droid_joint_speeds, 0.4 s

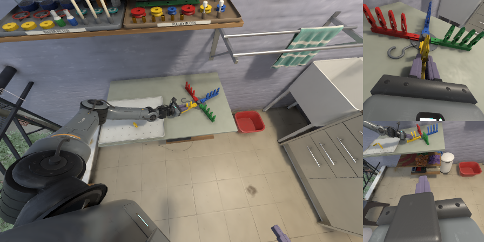R joints -15 114 -56 128 36 27 58, 310 -327 229, 49 76 -43, 84 -55 0, 0. L joints 37 54 -81 76 16 -3 -110, 618 336 41, 85 -29 -44, -33 -94 0, 15. Torso joints 511. Base. Camera 209 40 804, 35 29 -89, 63 -77 0

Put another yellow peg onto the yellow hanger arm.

[0.00, 0.00, 0.00, 0.00, 0.00, 0.00, 0.00, 1.00, -0.02, -0.03, 0.00, -0.05, 0.03, 0.02, -0.01, 1.00, 0.000, 0.000, 0.000, 0.000]
